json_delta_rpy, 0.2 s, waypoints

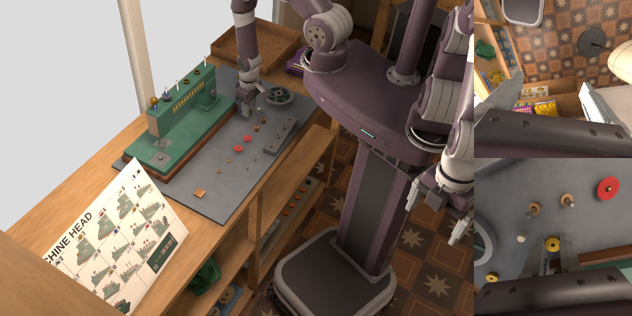R 115 -460 54, 0 -1 -100, 96 28 0, 24. L 293 358 432, 0 0 -100, 0 100 0, 94. Base. Camera 946 574 1230, -41 -54 -73, -79 61 -1

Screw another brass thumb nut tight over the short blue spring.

{"right": {"position": {"x": 24.8, "y": -0.7, "z": 25.5}, "rotation": {"roll": 0.1, "pitch": 0.0, "yaw": 7.9}, "grip": 0.00}, "left": {"position": {"x": 0.1, "y": 0.2, "z": -0.1}, "rotation": {"roll": -0.1, "pitch": 0.0, "yaw": 0.0}}, "base": {"forward": -0.1, "left": 0.1, "turn_left": 0.0}}
